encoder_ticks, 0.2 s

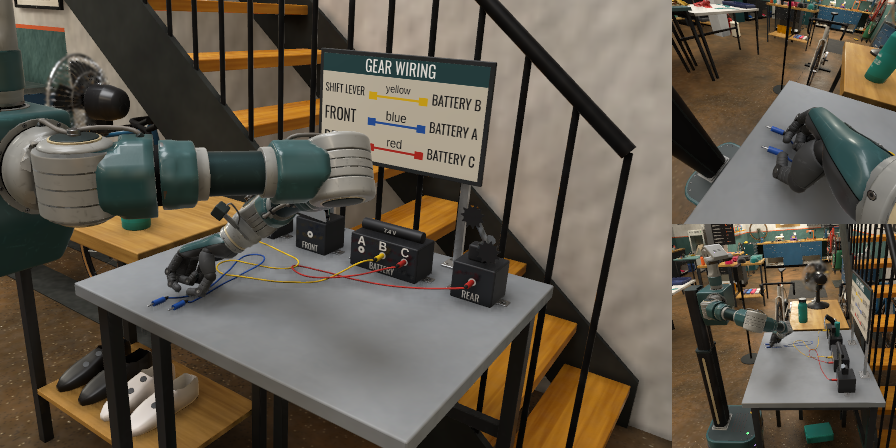R joints 91 38 -120 105 -41 49 130, 342 -10 21, -50 -2 -86, -9 100 3, 6, tips 17 31 107, 18 62 108, 6 44 74, -10 40 66, -22 39 59. Torso joints 736. Base. Camera -341 -846 545, 77 55 -33, 59 -81 4
3088,2482,686,3247,1585,2610,3525,6,17,31,107,18,62,108,6,44,74,-10,40,66,-22,39,59,736,0,0,2048

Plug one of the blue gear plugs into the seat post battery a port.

3067,2493,677,3260,1574,2585,3514,7,17,31,107,18,61,108,6,44,74,-10,41,65,-21,39,59,736,0,0,2048
